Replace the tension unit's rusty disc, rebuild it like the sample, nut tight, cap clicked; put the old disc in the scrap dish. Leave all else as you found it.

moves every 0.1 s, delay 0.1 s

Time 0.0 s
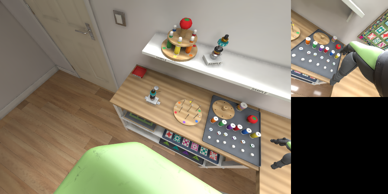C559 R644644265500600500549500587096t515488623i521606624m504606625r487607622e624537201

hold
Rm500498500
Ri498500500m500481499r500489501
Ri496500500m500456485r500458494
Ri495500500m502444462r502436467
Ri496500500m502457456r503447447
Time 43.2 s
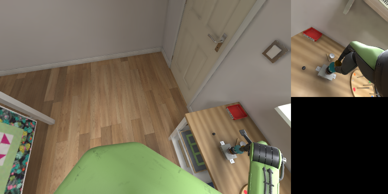C559 R625656271499600505598500519011t515528624i515564625m507544564r490542557e578622194

R511498489500511500500t502517495i503484495
R518515482500511500500t502519494i503481494
R523529477500511500500t502521493i503479493
R524536477500509500500t502518495i503481494
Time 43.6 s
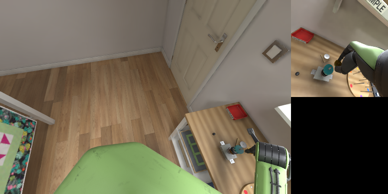C559 R630656267500600505600500504011t515528624i515564626m507545563r490543555e581620193

R523538479500505500500t503520494i504479493
R521541482500501500500t503522493i504477492
R519542484500496500500
R514542488500492500500i503477491
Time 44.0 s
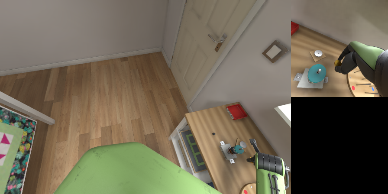C559 R640673258500600505600500496011t515528624i516564626m507545563r490543555e582618189

R508539493500490500500
R504528497500491500500
R501517499500494499500
R500509500500496500500
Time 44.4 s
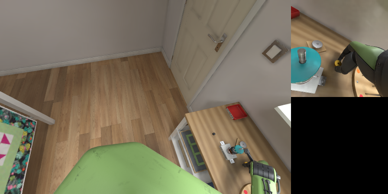C559 R644690254499600505600500508011t515528624i516564626m507545563r490543555e579620191

R500505500500498500500t503516495i502484495
Rt502510497i501490497m500501499
hold
hold
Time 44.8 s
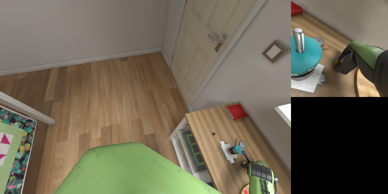C559 R644692254499600505599500512012t515528624i516564626m507545563r490543555e579621191

hold
R500500500t502508498i501492498
Rt500503499i500497499
Rt500499500i500501500
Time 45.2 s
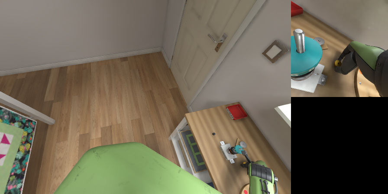C559 R644692254499600505599500512012t515527624i516564626m507546562r490543555e579621191

Rt500498500i500502500
Rt500497500i500503500
Rt500496500i500504500
Ri500505500m500499505r500498504
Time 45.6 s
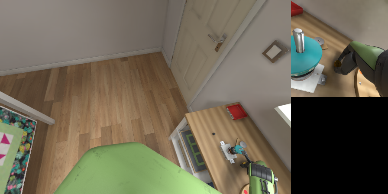C559 R644692254499600505599500512016t515525624i515566626m507546562r490543555e579621191

Rt500499500m500499506r500497506
R500498500t500498500i500504500m500498508r500498507
R499490500501503500500t500492500i500509500m499499507r500499506
R497480500501507500500r500500505
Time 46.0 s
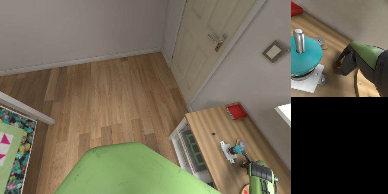C559 R644692254499600505599500512021t515522624i515572626m507544568r490541561e579621191

R491468499502511500500m500500504
R482460499503512500500m500500502
R471461503504506500500
R465466509504499500500
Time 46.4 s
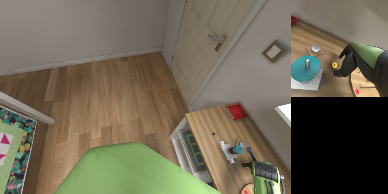C559 R640679254500600508600500498032t515515624i515580626m506543574r490541566e580618185

R466469519505495500500
R472473528506493500500
R483483532506493501500
R494494531506495501500
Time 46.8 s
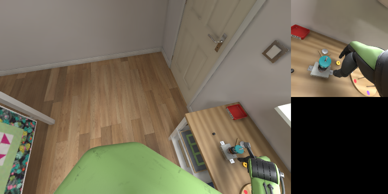C559 R627665262500599516600500503032t515514624i515580626m506543574r490541566e578617182

R499507521505496501500
R501515509504496500500
R500511502
hold
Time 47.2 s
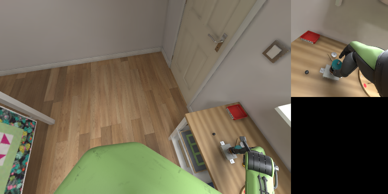C559 R625666271498597523600500510032t515514624i515580626m506543574r490541566e575621187

hold
R500500500
hold
hold
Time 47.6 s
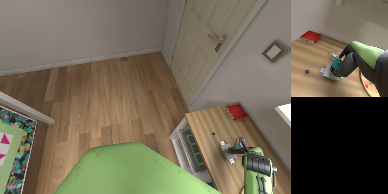C559 R625667271498597524599500510032t515514624i515580626m506543574r490541566e574621187

R500500500t500505501i500496500
R500500501500500500500i500495500
Rt500505500i500495500
Rt500505500i500495500
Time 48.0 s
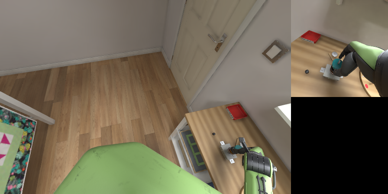C559 R625667271498597524599500510028t515518625i515577626m506543574r490541566e574621187

Rt500505500i500494500
Rt500501500i500494500
Rt500503499i500496499
Rt501510498i501491498m500500498r500500498
